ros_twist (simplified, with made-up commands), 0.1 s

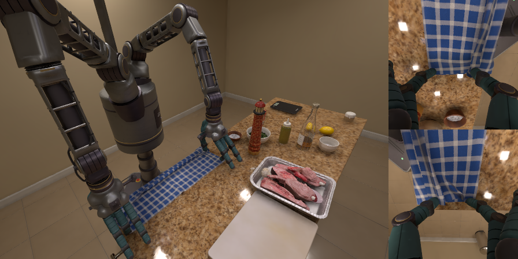R 95 -692 940, -1 2 -100, 71 -70 -2, 82, tips 0 -58 232, 37 164 207, 0 52 234, -37 164 207. L 528 -264 941, -1 1 -100, -71 70 1, 103, tips 0 67 232, 37 -164 206, 0 -65 235, -37 -164 207. Camera 466 -1155 1679, -4 84 -53, 100 1 -6

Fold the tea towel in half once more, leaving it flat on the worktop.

right_twist: {linear: {x: 0.027, y: -0.018, z: -0.009}, angular: {x: 0.00, y: 0.00, z: 0.00}}
right_gripper: {position: 0.117}
right_thumb: {thumb_x: 0.000, thumb_y: -0.057, thumb_z: 0.010}
right_index: {index_x: 0.000, index_y: 0.000, index_z: 0.000}
right_middle: {middle_x: 0.000, middle_y: 0.080, middle_z: 0.001}
right_ring: {ring_x: 0.000, ring_y: 0.000, ring_z: 0.000}
left_twist: {linear: {x: 0.016, y: -0.016, z: 0.000}, angular: {x: 0.00, y: 0.00, z: 0.00}}
left_gripper: {position: 0.115}
left_thumb: {thumb_x: 0.000, thumb_y: 0.000, thumb_z: 0.000}
left_index: {index_x: 0.000, index_y: 0.000, index_z: 0.000}
left_middle: {middle_x: 0.000, middle_y: 0.000, middle_z: 0.000}
left_ring: {ring_x: 0.000, ring_y: 0.000, ring_z: 0.000}
